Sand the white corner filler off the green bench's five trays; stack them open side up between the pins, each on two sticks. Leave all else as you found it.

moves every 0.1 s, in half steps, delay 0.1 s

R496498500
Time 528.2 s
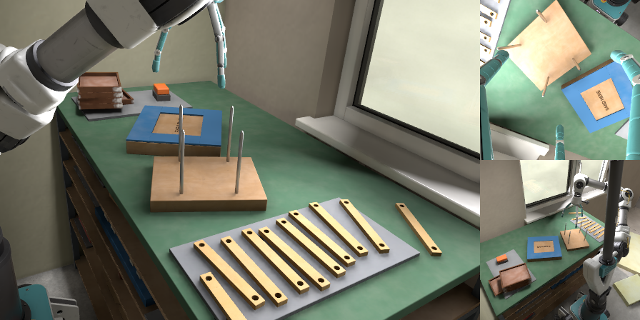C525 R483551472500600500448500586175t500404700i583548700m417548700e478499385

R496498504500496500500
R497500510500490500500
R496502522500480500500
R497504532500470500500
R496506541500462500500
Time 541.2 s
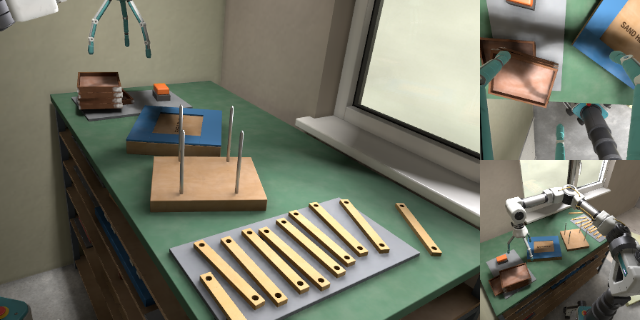C525 R412563568500600500513500401175t500406700i581547699m419547699e461489494

B503497570
B503497562
B502497553
B502498541
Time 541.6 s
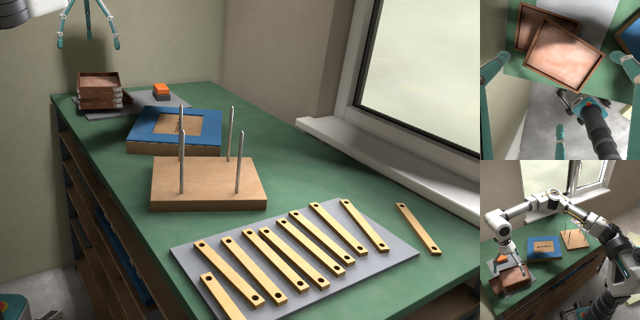C525 R383563581500600500533500406175t500406700i581547699m419547699e446489518

B501499528
B501499514
hold
hold
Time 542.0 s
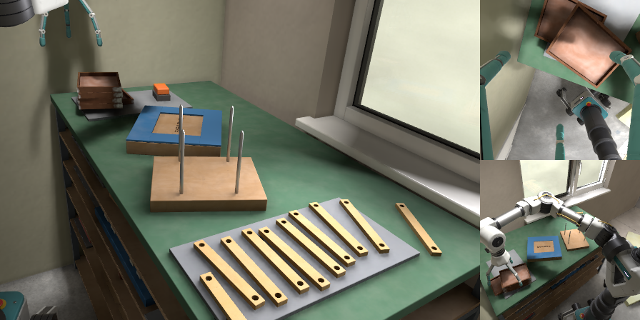C525 R369563585500600500541500409175t500406700i581547699m419547699e438489528

hold
hold
R510508497500502500500
R526518498500504500500
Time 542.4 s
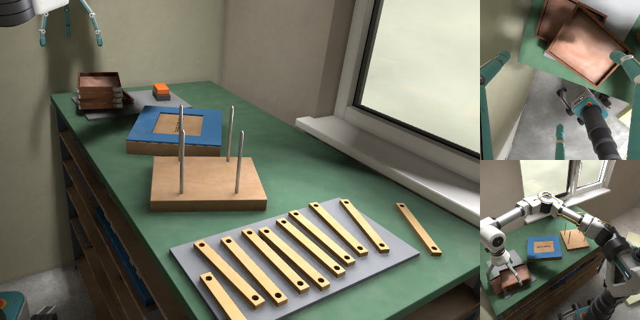C525 R370563584500600500541500409175t500406700i581547699m419547699e439489528

R552536499500508500500
R570548500500510500500
R580556501500512500500
R578556499500510500500
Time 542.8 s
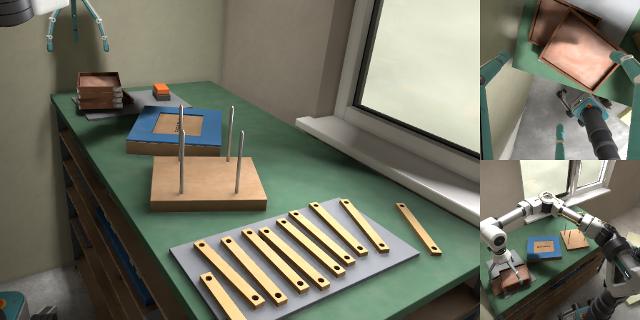C525 R377568585500600500538500407175t500406700i581547699m419547699e444492525

R564548498500508500500
R548534500500506500500
R526518498
R512508499
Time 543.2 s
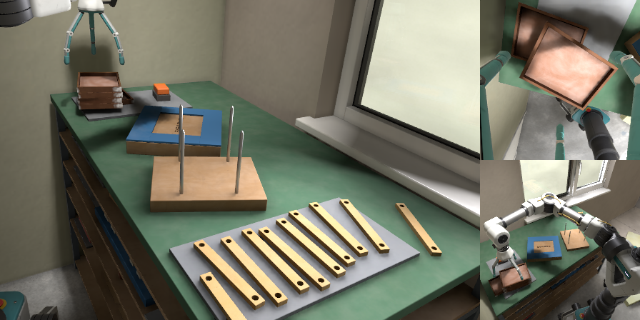C525 R388577585499600500533500406175t500406700i581547699m419547699e451497522

R502500498502502498500
hold
hold
R498496496500500500500
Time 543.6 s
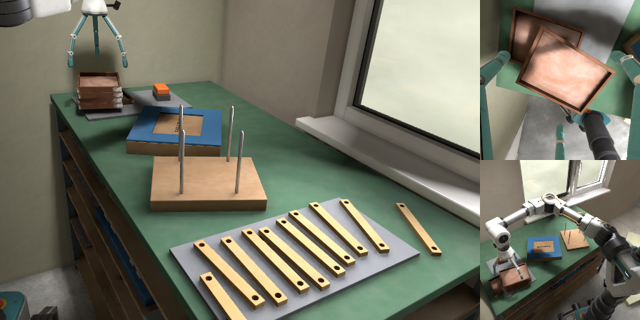C525 R390578585500600500532500405175t500406700i581547699m419547699e452497521

hold
R498500498
R498516498
R496536498
R496558498e496520504
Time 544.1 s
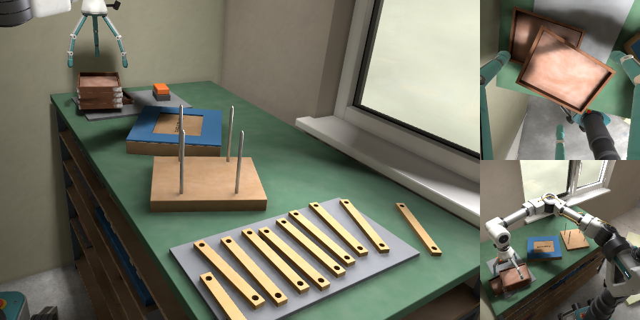C525 R390578585500600500532500405175t500406700i581547699m419547699e452498521

R496568500
R498564498
R498550498
R500528498
